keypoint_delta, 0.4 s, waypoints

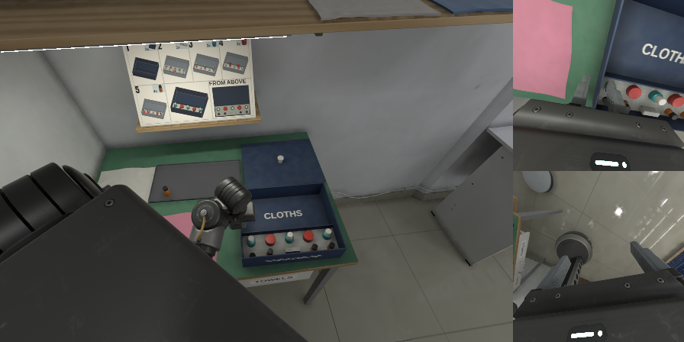R 621 421 -71, 0 100 0, 79 0 -61, 110. L -63 718 373, -1 99 12, 100 0 10, 31. Base. Head 38 50. Camera 830, 0 77 64, 100 0 0

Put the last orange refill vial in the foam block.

R500500500 L417504552497500503497499503 B500500500
